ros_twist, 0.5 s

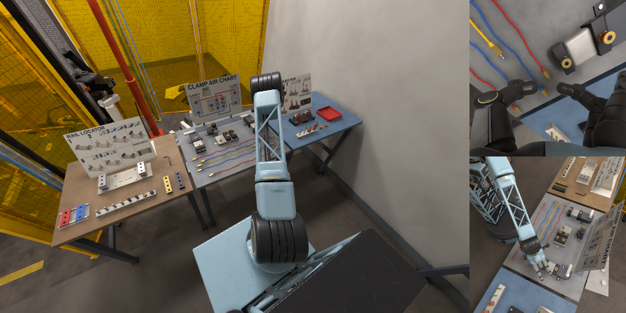R 766 -509 100, 3 -2 -100, 77 -63 4, 32, tips 0 -29 158, 30 125 157, 0 26 160, -30 125 157. Camera 7 166 929, 56 -31 -77, -49 -87 0

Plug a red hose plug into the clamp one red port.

twist: {linear: {x: -0.022, y: -0.021, z: -0.150}, angular: {x: 0.00, y: 0.00, z: 0.00}}
gripper: {position: 0.032}
thumb: {thumb_x: 0.000, thumb_y: 0.000, thumb_z: 0.000}
index: {index_x: 0.000, index_y: 0.000, index_z: 0.000}
middle: {middle_x: 0.000, middle_y: 0.000, middle_z: 0.000}
ring: {ring_x: 0.000, ring_y: 0.000, ring_z: 0.000}
